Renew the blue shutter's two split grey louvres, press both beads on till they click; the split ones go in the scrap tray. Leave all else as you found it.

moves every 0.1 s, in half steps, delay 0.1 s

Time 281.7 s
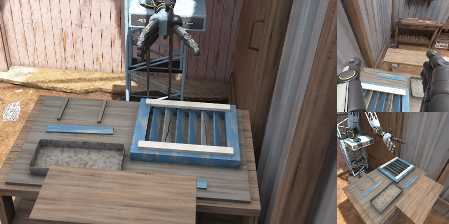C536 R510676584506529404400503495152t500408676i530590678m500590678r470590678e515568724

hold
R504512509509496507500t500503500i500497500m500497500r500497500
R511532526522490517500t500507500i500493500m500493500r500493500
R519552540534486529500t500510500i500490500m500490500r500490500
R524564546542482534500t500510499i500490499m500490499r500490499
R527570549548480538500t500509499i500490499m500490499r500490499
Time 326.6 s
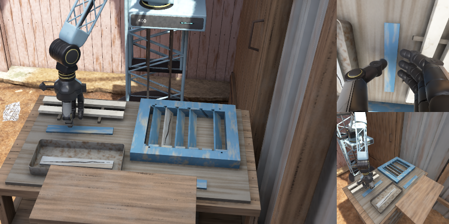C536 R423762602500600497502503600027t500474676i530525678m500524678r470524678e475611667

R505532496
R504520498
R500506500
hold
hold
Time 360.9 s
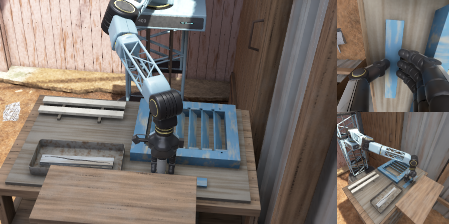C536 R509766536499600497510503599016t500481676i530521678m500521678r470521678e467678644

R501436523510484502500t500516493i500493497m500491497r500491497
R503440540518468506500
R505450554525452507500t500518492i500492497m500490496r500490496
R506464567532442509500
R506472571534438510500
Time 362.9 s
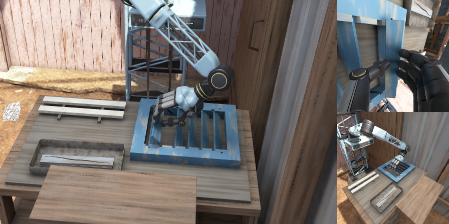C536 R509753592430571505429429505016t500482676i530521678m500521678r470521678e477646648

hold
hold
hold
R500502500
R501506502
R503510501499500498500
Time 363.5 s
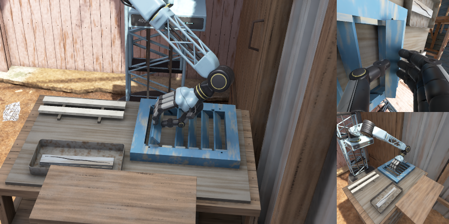C536 R509753592430571505429429505016t500482676i530521678m500521678r470521678e477646648

R503512501
R503512501501500497500
R503512503
R504510500499500498500
R504510500
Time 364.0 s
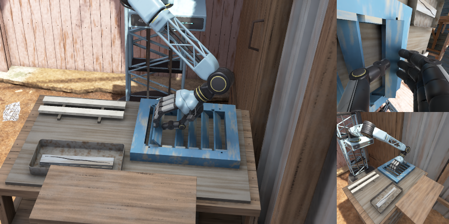C536 R510756593431572505428431505016t500482676i530521678m500521678r470521678e477648648

R506510500
R506508500
R508508499
R507508501
R506506500
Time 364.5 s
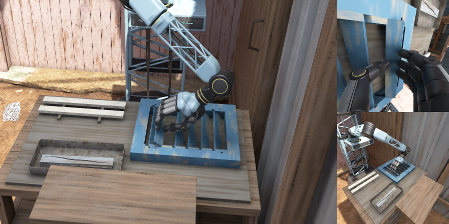C536 R512759592431572505428431506016t500482676i530521678m500521678r470521678e478649647

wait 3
Rt500527486m500485494r500485494
Rt500515493i500492497m500491497r500491497
Rt500500498i500498499m500498499r500498499
Rt500495500i500501500m500501500r500501500
Rt500494500
Rt500494501i500501501
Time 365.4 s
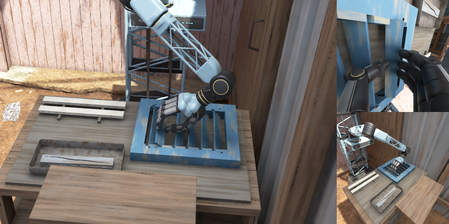C536 R512759592431572505428431506018t500479675i530521677m500521678r470520678e479650647

R503496501
R505492502
R509480501
R510466498t500501500
R497458503500494500500t500501500
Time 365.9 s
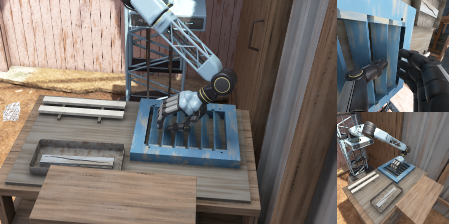C536 R513756592431572505428431505024t500475676i530522678m500522678r470521678e479649647

R471456514501482502500e466454523
R437456526500468504500e438436539
R412460539500456504500e417418556
R394464546502448506500e406412571
R384466550509448507500e402414582
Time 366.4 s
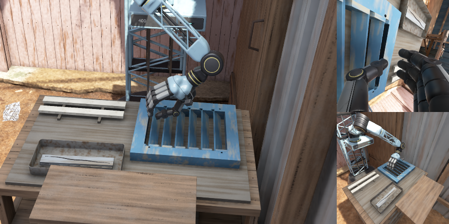C536 R500745598430570486431429487023t500476676i530522678m500522678r470521678e468634655

R380474550521452509500e411426583
R381484547532460510500e424444573
R382496545542464508500e427458569
R384504544545464503500e423464575
R393508540541464494500e431460583
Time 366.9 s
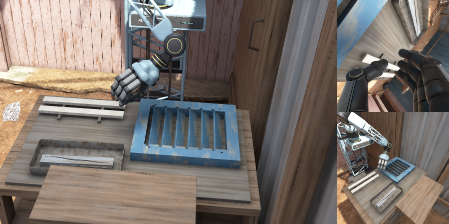C536 R468741610434571476450434443023t500476676i530522678m500522678r470521678e446617675

R416510533532466483500e437460587
R435512525524468475500e433470589
R440514523521470472500e425486590
R440518523520470470500e420500589
R443518519519470468500e419512588
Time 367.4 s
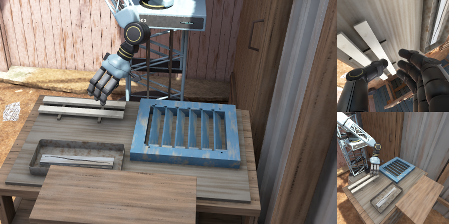C536 R448745618454586479464460416023t500476676i530522678m500522678r470521678e427609697

R443516519517470469500e421522585
R444516517517472469500
R446516516517472469500
R448522515517472469500
R448530515517472469500
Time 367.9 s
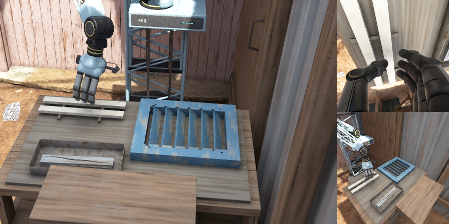C536 R434750623484598486481483403023t500476676i530522678m500522678r470521678e407615718

R458538513513478475500
R479540507507488486500
R496530502
R502514499
hold
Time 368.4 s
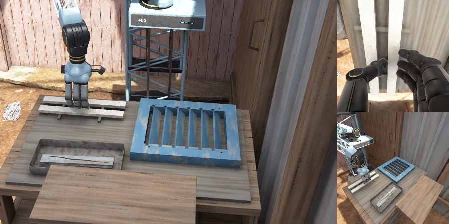C536 R428758625500600493492493401023t500476676i530522678m500522678r470521678e395631724

hold
hold
R500500500t500497500i500503500m500503500r500503500
Rt500494500i500506500m500507500r500507500
Rt500490500i500510500m500510500r500510500
Rr500509500
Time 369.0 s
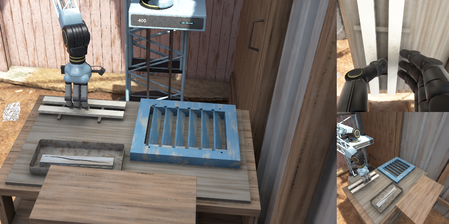C536 R427758625500600493492493401030t500473676i530525678m500526678r470525678e395631724

Rt500494500m500505500
hold
hold
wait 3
R502512499
R503522497
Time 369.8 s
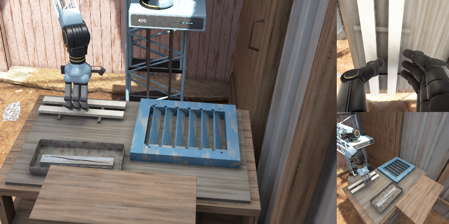C536 R427758625499600493492493401044t500465676i530532678m500532678r470533678e395631724

R503528497
R501528497
R501526497
R500524496500498500500
R501514497
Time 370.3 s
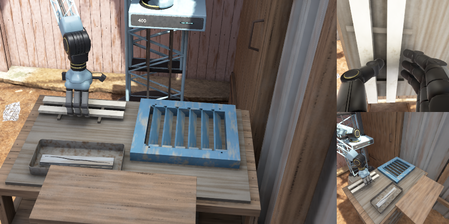C536 R428765624500600493492493401044t500465676i530532678m500532678r470533678e394635721

hold
hold
Rt500502500i500497500m500498500r500498500
Rt500505500i500494500m500495500r500495500
hold
Rt500505500i500494500m500495500r500495500
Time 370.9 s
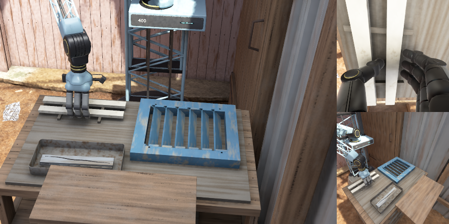C536 R428767624500600493493493400040t500467676i530530678m500531678r470531678e394636720

Rt500505500i500494500m500495500r500495500
Rt500505500i500498500m500495500r500495500
Rt500500499m500495500r500495500
Rt500506498i500495498m500497499r500497499
Rt500518494i500489496m500491497r500492497
Rt500529488i500484494m500487495r500487495
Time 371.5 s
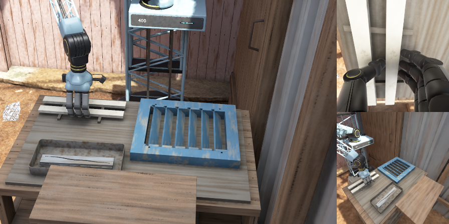C536 R428767624500600493493493400030t500471676i530524678m500524678r470524678e394636720

Rt500532486i500482494m500484494r500485494
hold
hold
R500478500r500485495
R502456499498500501500
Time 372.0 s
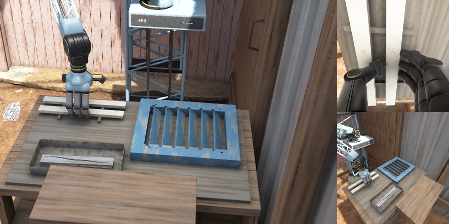C536 R428767624500600493493493400028t500473675i530524678m500524678r470524677e394636720

R511434495496500506500
R523422488492502512500e529442507
R546422476484502524500e547430487
R567428468478502535500e575414460
R581432460474502541500e598406440
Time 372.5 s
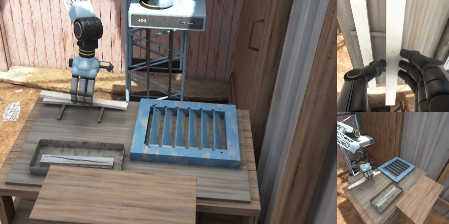C536 R434749620487598484493483402028t500473675i530524678m500524678r470524678e400623722

R585432458473502544500e606418432
R581434460472502542500e605436428
R578442459473502539500e597456427
R576446460476502536500e590472426
R585458454477502529500e582492421
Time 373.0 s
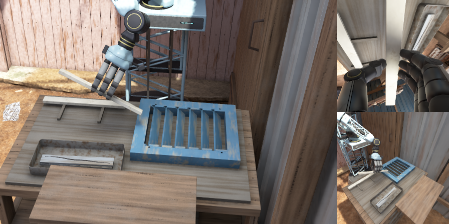C536 R455732609453580463502459409028t500473675i530524678m500524678r470524678e426604705

R598470444478500520500e575510415
R610488437480496510500e566528414
R614504435485494500500e554538421
R611516434492494490500e540546429
R609524435501494482500e528550436
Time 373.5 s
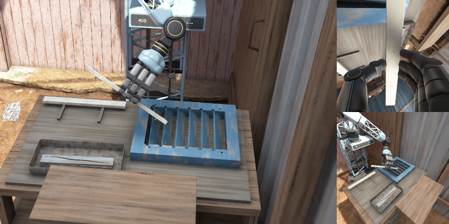C536 R482727594447568450508445417028t500473675i530524678m500524678r470524678e444607684

R607532434517496473500e514558444
R603540436530496464500e501572445
R599544435539496458500e492588445
R592544436540496455500e493600442
R589546439538496456500e501610441
